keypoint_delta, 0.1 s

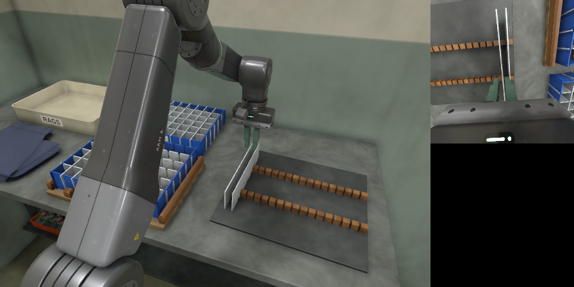R 106 489 713, 0 100 0, -92 0 39, 12. Base. Camera 630, 0 56 83, 100 0 0

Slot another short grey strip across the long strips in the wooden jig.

R500533500 B500500500
